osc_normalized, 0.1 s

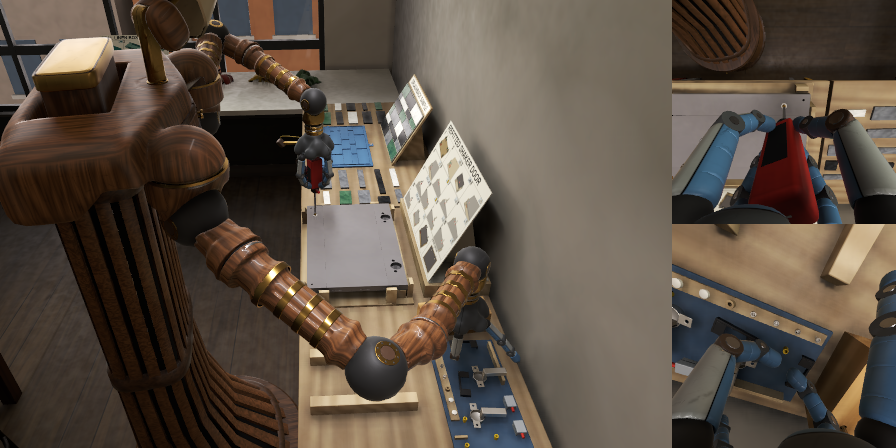R 678 -271 51, 0 0 -100, 52 85 0, 17, tips 0 -18 163, 146 0 158, 0 18 163, -146 0 158. L 428 401 207, -1 0 -100, -58 81 1, 38, tips 0 30 178, 30 0 178, 0 -28 177, -28 0 177. Base. Camera 181 -1121 1097, 17 80 -57, 98 -21 -1

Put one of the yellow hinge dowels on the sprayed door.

[0.000, 0.000, 0.000, 0.000, 0.000, 0.000, 0.83, 0.000, 0.000, 0.000, 0.000, 0.000, 0.000, 0.000, 0.000, 0.000, 0.000, 0.000, 0.000, 0.000, 0.002, -0.016, 0.000, 0.000, 0.000, 0.76, 0.000, 0.000, 0.000, 0.000, 0.000, 0.000, 0.000, 0.000, 0.000, 0.000, 0.000, 0.000, 0.000, 0.000, 0.000]
